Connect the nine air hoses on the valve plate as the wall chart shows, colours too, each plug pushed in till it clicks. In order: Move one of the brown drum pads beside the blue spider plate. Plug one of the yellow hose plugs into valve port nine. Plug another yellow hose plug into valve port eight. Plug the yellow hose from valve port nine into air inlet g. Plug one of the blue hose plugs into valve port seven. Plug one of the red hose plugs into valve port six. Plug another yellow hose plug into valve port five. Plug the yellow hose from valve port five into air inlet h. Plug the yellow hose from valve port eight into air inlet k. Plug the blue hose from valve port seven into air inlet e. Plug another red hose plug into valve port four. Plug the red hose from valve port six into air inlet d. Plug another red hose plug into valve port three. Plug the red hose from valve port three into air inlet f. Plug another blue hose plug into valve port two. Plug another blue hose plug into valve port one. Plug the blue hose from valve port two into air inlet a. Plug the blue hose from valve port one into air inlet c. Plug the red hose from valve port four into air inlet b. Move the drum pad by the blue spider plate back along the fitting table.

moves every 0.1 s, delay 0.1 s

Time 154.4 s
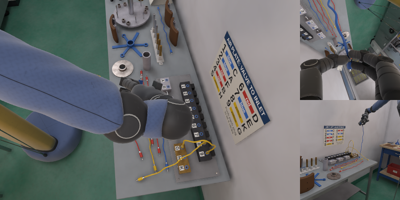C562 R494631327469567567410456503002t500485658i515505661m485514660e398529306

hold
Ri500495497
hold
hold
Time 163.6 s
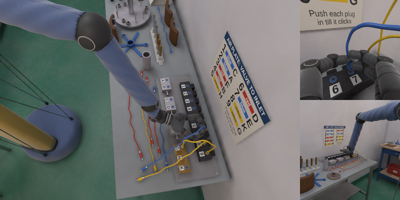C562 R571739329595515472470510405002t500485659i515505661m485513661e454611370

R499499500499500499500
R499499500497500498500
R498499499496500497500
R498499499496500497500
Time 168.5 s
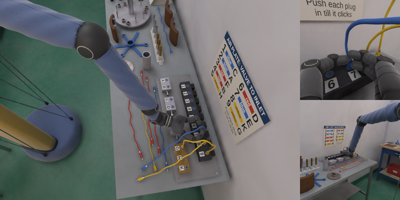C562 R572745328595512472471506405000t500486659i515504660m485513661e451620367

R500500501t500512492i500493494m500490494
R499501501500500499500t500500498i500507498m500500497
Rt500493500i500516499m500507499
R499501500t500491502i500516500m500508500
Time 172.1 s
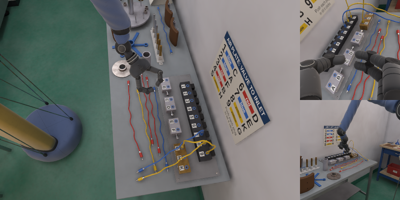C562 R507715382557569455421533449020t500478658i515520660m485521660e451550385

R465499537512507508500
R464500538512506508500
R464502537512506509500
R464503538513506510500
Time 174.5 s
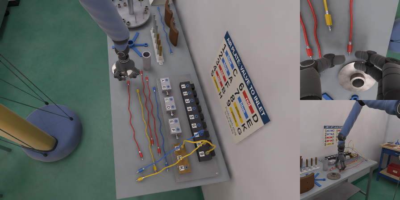C562 R466755422499600501400499492020t500478658i515520660m485521660e454568376

R500510486
R500509493
R499509497
R499508499
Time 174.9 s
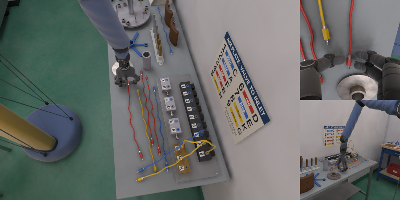C562 R466760415499600502400499492020t500478658i515520660m485521660e454570376

R498506500
R498503499
R498500499
hold
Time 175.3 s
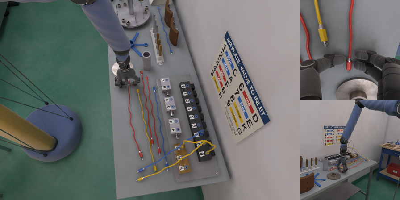C562 R466763415500600502400500492020t500478658i515520660m485521660e455573376

hold
Ri500500501m500499500
R499499500t500504500i500495500m500495500
hold
R499499500t500504500i500495500m500495500
R499499500t500503500i500495500m500495500
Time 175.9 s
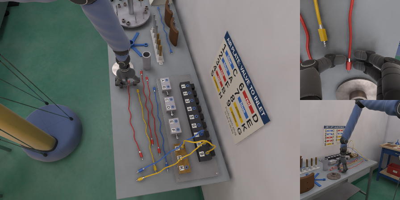C562 R466763415500600501400500492014t500481658i515517660m485517660e455573376

Rt500503500i500495500m500495500
Rt500499500i500495500m500499500
Rt500498500i500495500
Ri500495500m500501500
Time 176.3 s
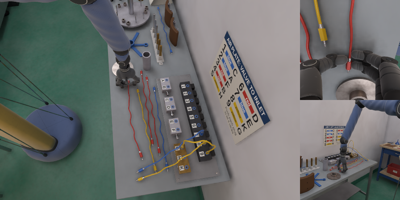C562 R466763415500600502400500492008t500483658i515511660m485514660e455573376

Ri500495500
Ri500495500
Ri500495500
Rt500504499i500499499m500498499
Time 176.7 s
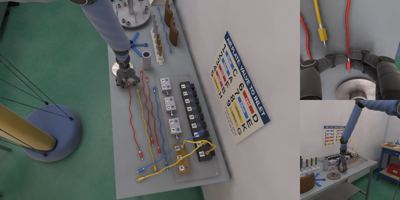C562 R466763415499600502400500492007t500481658i515506660m485514660e455573376

R499497499t500505499i500499499m500497499
R499493499m500496499
R499488499t500504499
R499485500i500498499
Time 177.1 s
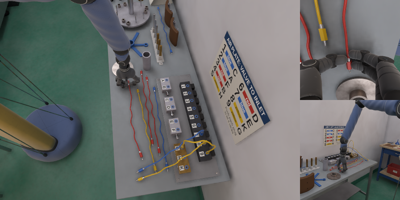C562 R466762415499600502400500492005t500483658i515506660m485514660e455572376

R499482500t500504499i500497499m500497499
R499481499t500504498
R499487499t500505498i500496498m500496498
Rm500495498
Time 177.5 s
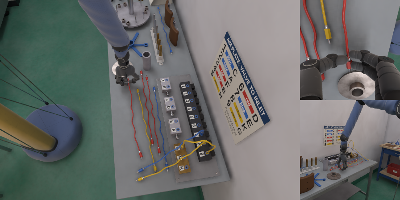C562 R466755415500600502400500492003t500484659i515506661m485513660e453565376

Rt500506497i500495497
Rm500494498
R499498499t500507497i500494497m500494497
hold
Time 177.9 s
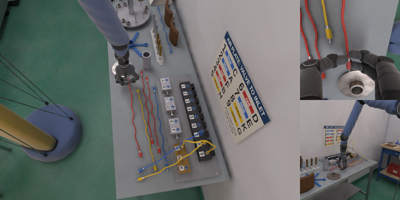C562 R466755415499600502400500492003t500484659i515506660m485512661e453565376

R498497499i500494497m500494497
Rt500507496m500493497
R499498499i500493496
hold
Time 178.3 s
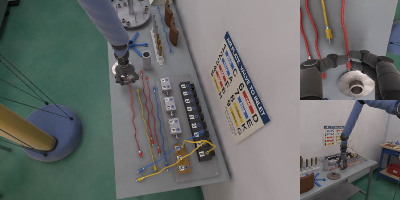C562 R466754415500600502400500492002t500484659i515506661m485512661e453564376

hold
R502483502500499498500
R506468505499497496500
R512462511498495494500t500508495m500493496
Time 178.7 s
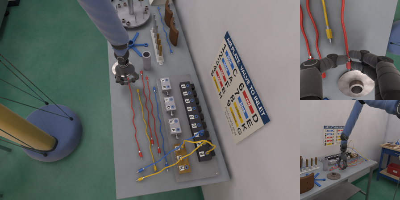C562 R467750416502600501400502491002t500484659i515505661m485512661e452558376

R517465517497492491500t500509495i500493496m500492496
R522467520496490489500t500510494i500492495
R525468521495490488500m500491495
R530470516494489487500
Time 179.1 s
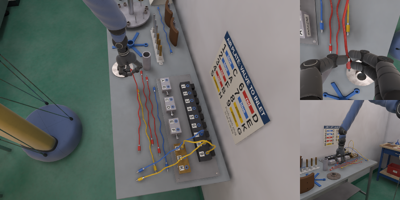C562 R475736422513599498403513480002t500484659i515505660m485512661e450552377

R535473510493488485500
R539479499492489485500
R541486489491491485500
R542494480491492485500
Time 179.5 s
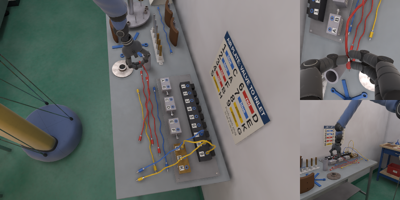C562 R493724425537593491414530460002t500484659i515505660m485512661e449548380

R541500474491493486500
R539504469491494487500
R538505467491495488500
R537506465490496488500
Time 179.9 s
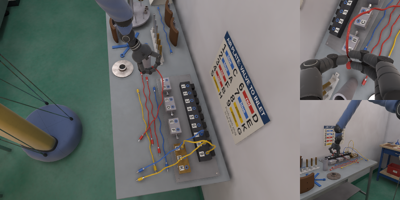C562 R510724415553584484424539448002t500484659i515505660m485512661e451552382

R535505464489496489500
R534504462489495489500
R533503461488495488500
R532502459487495488500
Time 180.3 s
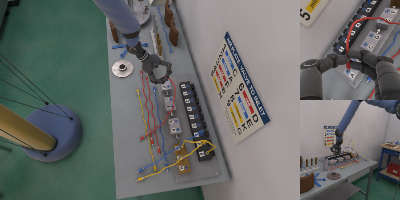C562 R529727398568569475435540435002t500484659i515505660m485512660e454562384

R531500458486495489500
R529498457485495489500
R527497456484495489500
R525497455483494489500
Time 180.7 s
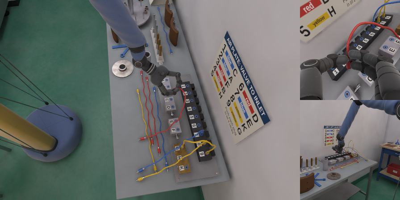C562 R541727382578554469445535424002t500484659i515505660m485512660e455569384

R525498454483494489500
R524502454483494489500
R523507455483493489500
R519514459484493490500
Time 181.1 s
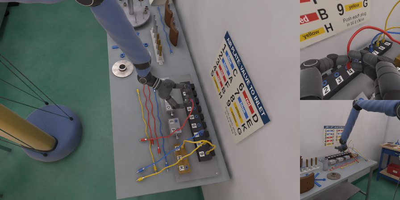C562 R554726363588533465457521412002t500484659i515505660m485512660e457581382

R516521464487493491500
R514523469490493493500
R514520474493494495500
R515514480496496497500
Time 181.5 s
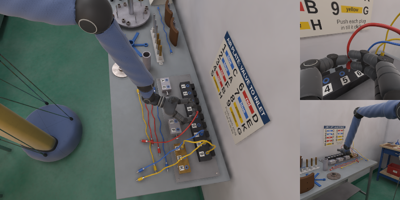C562 R563734348594515469468507406002t500484659i515505660m485512660e456601376

R514508486
R508503492
R501500497500499500500
hold
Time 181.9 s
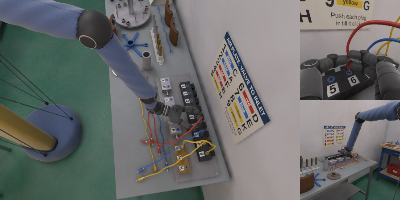C562 R569739341595511472471504404002t500484659i515505660m485512660e454611372

hold
hold
hold
R499499500
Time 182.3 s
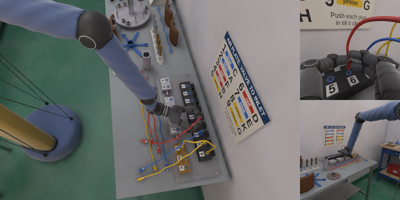C562 R569739341595511472471504404002t500484659i515505660m485512660e454611372

hold
hold
hold
R499500500
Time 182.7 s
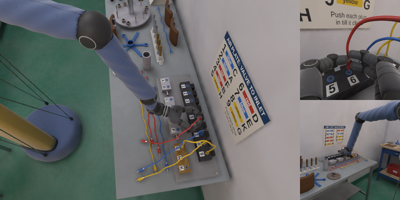C562 R569739341595511472471504404002t500484659i515505660m485512660e454611372

R500502499
R500502499
R500501499
R500500500
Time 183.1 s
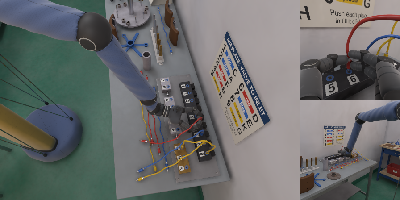C562 R569741341595511472471504404002t500484659i515505660m485512660e454613371

R500500500
R500500499
R499500499
R498500499
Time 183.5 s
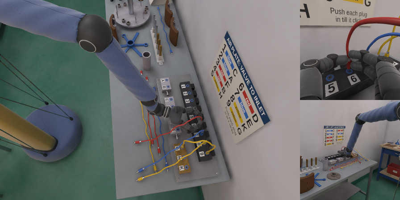C562 R570742341595511472471504404002t500484659i515505660m485512660e453614371

hold
R499501500
R499502500
hold
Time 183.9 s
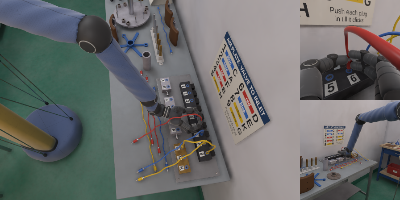C562 R570742341595511472471504404002t500484659i515505660m485512660e453615370

hold
hold
hold
R498502499t500515492i500488493m500488494
R497504499500500501500t500518488i500485490m500484491
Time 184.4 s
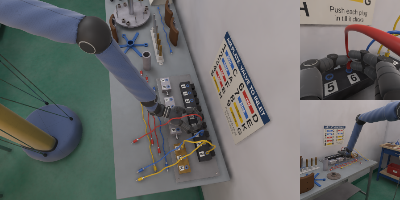C562 R570742341595511472471504404002t500484659i515505660m485512660e453615370

R497506499500500502500t500519488
R497507499500500502500
R496509499500500502500i500485491
R495510499500500503500m500483491
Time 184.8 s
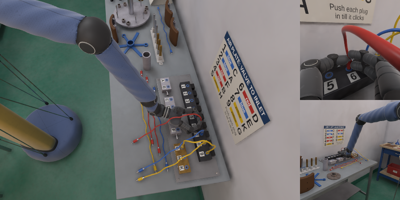C562 R570744341595512472472504404000t500485659i515504660m485512660e453616370

R495510499
hold
hold
hold
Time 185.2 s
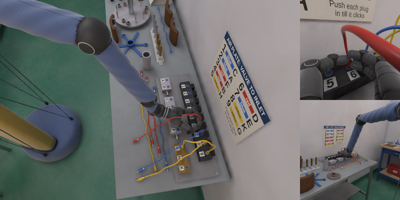C562 R569745341595514472472503404000t500485659i515504660m485512661e453616370

R497502499500500499500
R499498500500500497500
R499497500500500497500
Rt500519487i500485490
R498498500t500514491i500492493m500489493
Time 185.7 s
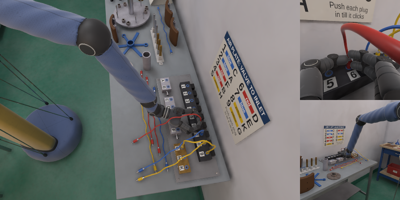C562 R570745341595511472472504404000t500485659i515504661m485512661e453617370

R498500500t500502497i500506498m500500497
Rt500493500i500516499m500508499
Rt500492501i500516500m500509500
Rt500492501i500513500m500509501
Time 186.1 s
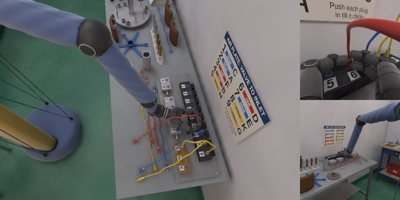C562 R570745341595511472472504404006t500484658i515510660m485514659e453618370

R498498499t500497500i500505501m500504501
R493498501i500501500m500502500
R486497503m500501500
R478494505501501502500t500501500
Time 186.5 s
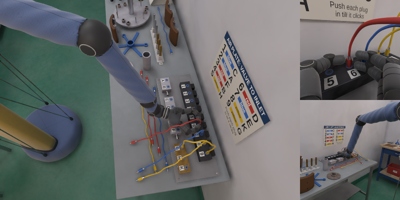C562 R568745341595511472472504404022t500477659i515521660m485521660e453617370

R471491507502501506500
R467486509503500510500m500499500
R466482509504500512500
R478487506502501509500
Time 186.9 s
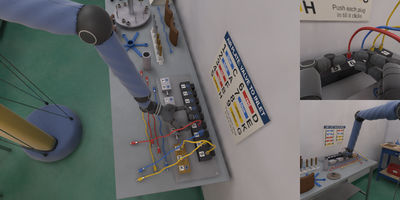C562 R557743345594520473472504404021t500478659i515521660m485522660e455604374

R492495502
hold
hold
hold
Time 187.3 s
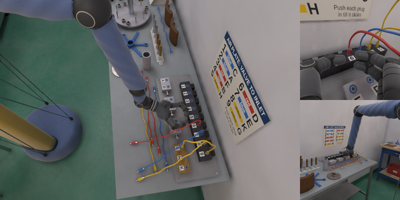C562 R551740346592528473471504404020t500478659i515521660m485521660e456596378

hold
R498496501
R499496501
hold
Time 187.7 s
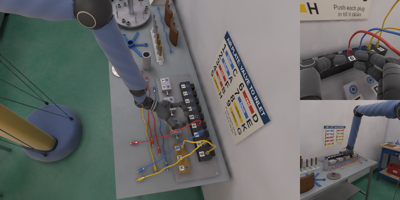C562 R551740347592528473471504405020t500478659i515521660m485521660e456595378

hold
hold
R496483501502503502500
R492467502504506504500
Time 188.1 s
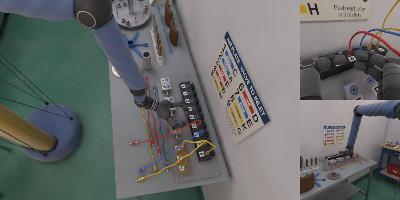C562 R551740346592529472470504405020t500478659i515521660m485521660e456595378

R488459507505508506500
R484461510505510508500
R480465516506513509500
R475474522507514510500
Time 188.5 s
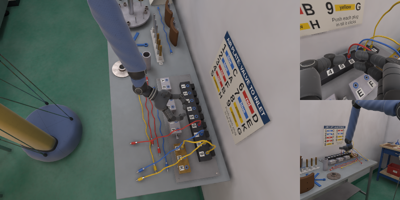C562 R546724350585540464458508410020t500478659i515521660m485521660e457575386

R471482526508514510500
R469487528509514510500e494476495
R468490529509514510500e495482495
R467492530509514510500e496486497
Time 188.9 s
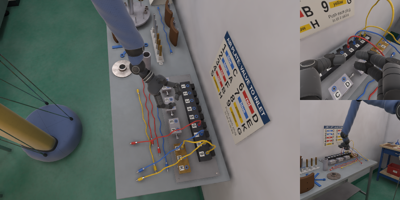C562 R533717362570556455440512421020t500478659i515521660m485521660e454558387

R466493531509514509500e496488495
R465494532510513509500
R464495534511513510500
R464497533511512510500
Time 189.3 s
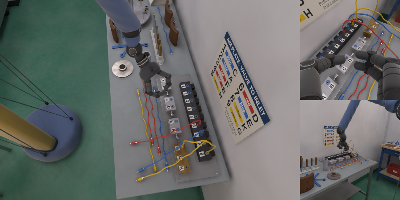C562 R518715376552571453424513436020t500478659i515521660m485521660e451550386

R464498533512511509500
R464499533513511509500
R464501533513510510500
R464503532514510510500
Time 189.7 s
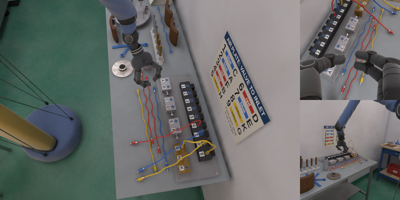C562 R502716391535585460413513452020t500478659i515521660m485521660e448544383

R465505530514509510500
R466508529514508510500
R469513528515508510500
R472518525515507510500
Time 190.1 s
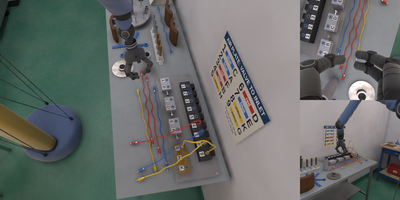C562 R488720404519595475406510466020t500478659i515521660m485521660e447541378

R478528518514506509500
R485538511513505508500
R492543505512504507500
R498543500509503506500
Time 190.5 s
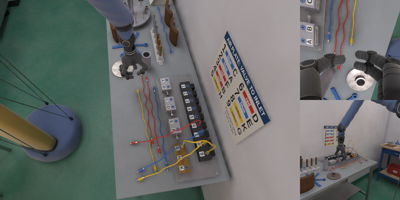C562 R480734412505600493403503475020t500478659i515521660m485521660e448549374

R499541498507502504500
R498534499505501502500
R498519499
hold
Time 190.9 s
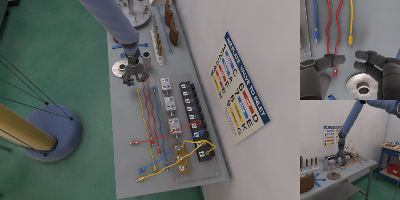C562 R480751412499600501402500478020t500478659i515521660m485521660e452562374

hold
hold
hold
hold
